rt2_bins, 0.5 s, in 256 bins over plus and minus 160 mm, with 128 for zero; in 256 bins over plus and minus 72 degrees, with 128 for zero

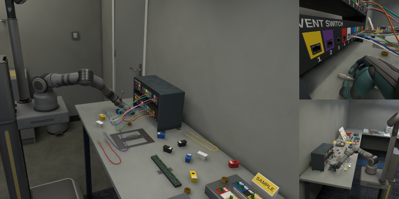R 615 -62 -1, 68 6 -73, 9 -100 0, 12, tips 14 22 91, 14 56 92, 5 36 62. Base. Camera -11 -1476 706, 44 82 -36, 89 -45 5

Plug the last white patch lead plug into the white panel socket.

0 128 128 128 128 128 128 241 128 132 128 128 123 128 128 128 128 128 128 128
